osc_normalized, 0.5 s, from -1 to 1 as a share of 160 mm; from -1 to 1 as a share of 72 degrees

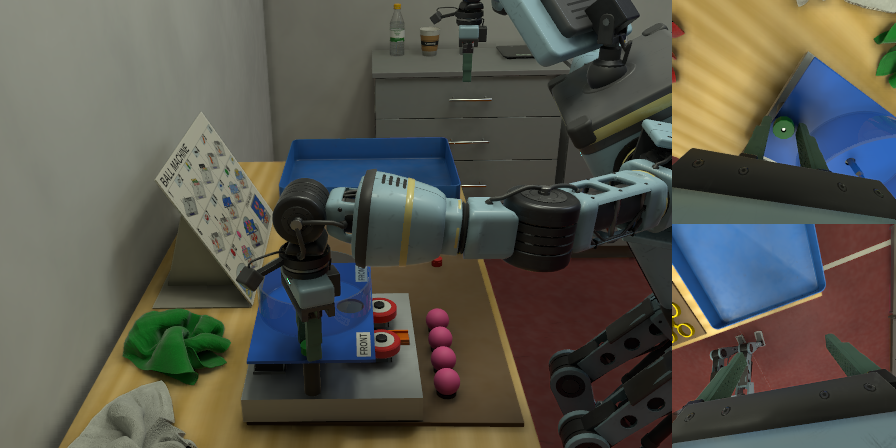R 380 -486 291, 0 0 -100, 0 -100 0, 110. L 601 537 138, 0 0 -100, 46 -89 0, 35. Base. Camera 413 1374 728, 15 -89 -42, -99 -16 -3

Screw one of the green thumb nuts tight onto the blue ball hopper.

[0.000, 0.000, 0.000, 0.000, 0.000, 0.000, -1.00, -0.002, -0.007, 0.000, 0.000, -0.002, 0.638, 0.37, 0.000, 0.000, 0.000]
